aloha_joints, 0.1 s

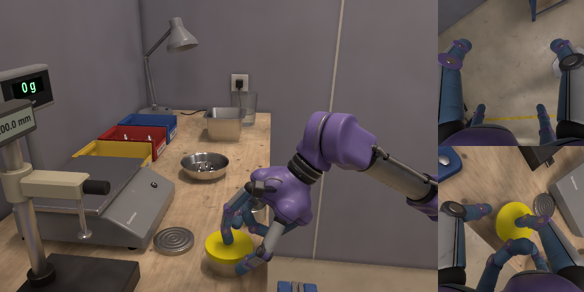R joints 24 8 96 37 -103 128, 733 -324 50, 57 -5 -82, -9 -100 0, 115, tips 0 -65 179, 24 1 179, 0 70 179, 26 0 113. L joints 11 119 130 -102 83 -65, 460 412 299, 31 11 -94, 17 -98 -6, 195, tips 0 110 179, 110 0 179, 0 -110 179, -110 0 179. Camera 830 229 474, -9 -93 -37, -99 10 -1
[0.192, 2.069, 2.275, -1.776, 1.455, -1.138, 1.00, 0.000, 0.110, 0.179, 0.110, 0.000, 0.179, 0.000, -0.110, 0.179, -0.110, 0.000, 0.179, 0.423, 0.143, 1.682, 0.652, -1.802, 2.232, 0.59, 0.000, -0.065, 0.179, 0.024, 0.001, 0.179, 0.000, 0.070, 0.179, 0.026, 0.000, 0.113]

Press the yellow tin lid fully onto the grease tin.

[0.182, 2.088, 2.272, -1.756, 1.432, -1.133, 1.00, 0.000, 0.110, 0.179, 0.110, 0.000, 0.179, 0.000, -0.110, 0.179, -0.110, 0.000, 0.179, 0.421, 0.140, 1.647, 0.640, -1.780, 2.217, 0.59, 0.000, -0.065, 0.179, 0.019, -0.002, 0.179, 0.000, 0.070, 0.179, 0.026, 0.000, 0.113]
